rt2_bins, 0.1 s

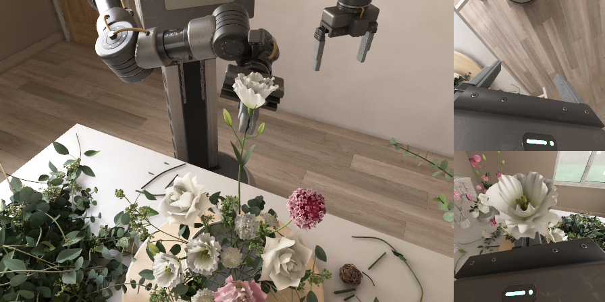R 736 -89 1203, 89 -44 -14, -40 -88 24, 3. L 553 214 1176, 0 0 -100, 0 100 0, 110. Camera 1159 -272 1575, -69 24 -69, 33 94 0

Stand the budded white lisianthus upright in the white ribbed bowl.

0 130 127 121 127 128 128 255 128 128 128 128 128 128 0
